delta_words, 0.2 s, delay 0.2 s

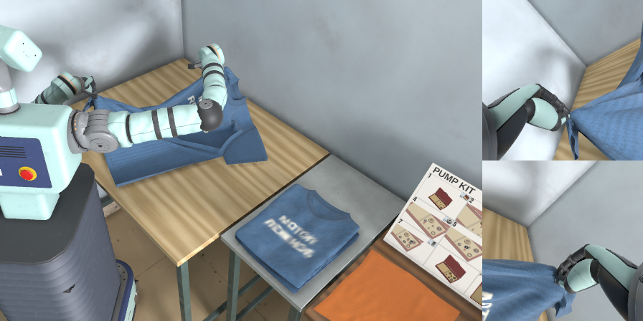R -51 901 1429, 9 95 30, 8 -30 95, 1, tips 11 36 103, 16 48 105, 2 49 105. L -497 956 1317, 5 95 31, -2 31 -95, 0, tips 14 -41 101, 15 -49 105, 4 -41 101. Base. Camera 1174, 3 69 72, 100 -5 0

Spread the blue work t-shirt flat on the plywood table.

R right 37 up 44 near 37 tipaway 5 cw 6 tipright 1 close 1t505526485i501480490m501490496 L right 14 up 60 away 34 tipaway 5 cw 7 tipright 1t503479487i501523489m501504499 B500500500
